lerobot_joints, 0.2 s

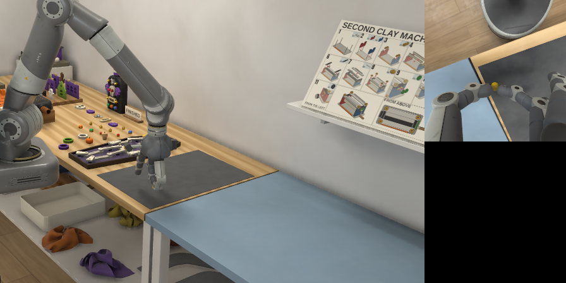R joints 35 14 3 123 -14 50 -124, 422 -235 59, 0 0 -100, 19 98 0, 7, tips 0 -17 158, 30 111 167, 0 14 160, -30 111 167. Torso joints 646. Base. Camera -275 -1666 786, 50 80 -34, 86 -51 7
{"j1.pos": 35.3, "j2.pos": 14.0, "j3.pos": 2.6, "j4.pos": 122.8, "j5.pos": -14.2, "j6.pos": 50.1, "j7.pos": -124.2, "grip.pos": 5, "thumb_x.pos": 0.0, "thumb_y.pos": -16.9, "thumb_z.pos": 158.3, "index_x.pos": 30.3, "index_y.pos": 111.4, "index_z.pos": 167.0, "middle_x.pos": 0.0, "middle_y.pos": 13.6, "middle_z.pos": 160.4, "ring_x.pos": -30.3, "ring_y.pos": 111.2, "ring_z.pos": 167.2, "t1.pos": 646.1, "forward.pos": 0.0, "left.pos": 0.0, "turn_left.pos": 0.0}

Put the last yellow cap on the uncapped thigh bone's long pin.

{"j1.pos": 35.1, "j2.pos": 13.7, "j3.pos": 2.7, "j4.pos": 122.8, "j5.pos": -14.3, "j6.pos": 50.6, "j7.pos": -124.1, "grip.pos": 0, "thumb_x.pos": 0.0, "thumb_y.pos": -14.3, "thumb_z.pos": 157.4, "index_x.pos": 30.3, "index_y.pos": 111.2, "index_z.pos": 167.2, "middle_x.pos": 0.0, "middle_y.pos": 9.7, "middle_z.pos": 158.4, "ring_x.pos": -30.3, "ring_y.pos": 111.1, "ring_z.pos": 167.4, "t1.pos": 646.2, "forward.pos": 0.0, "left.pos": 0.0, "turn_left.pos": 0.0}
